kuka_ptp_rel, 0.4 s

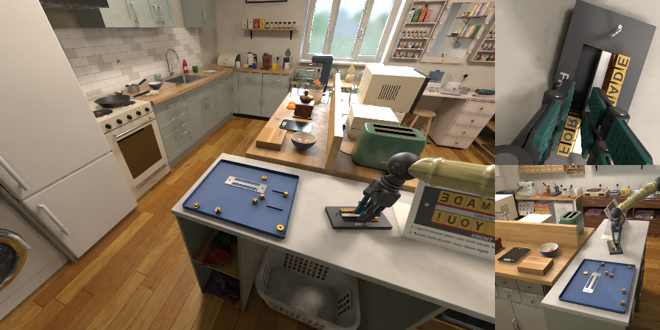R joints 139 72 28 114 -74 -66 -59, 615 -446 930, 1 19 -98, 100 -2 1, 19. Torso joints 643. Base. Camera 138 -2 1507, 81 0 -59, -1 -100 0

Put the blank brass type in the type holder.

PTP_REL {A1 0.03, A2 -0.31, A3 0.09, A4 -0.26, A5 0.68, A6 -0.46, A7 -0.16}
GRIP(23.6)
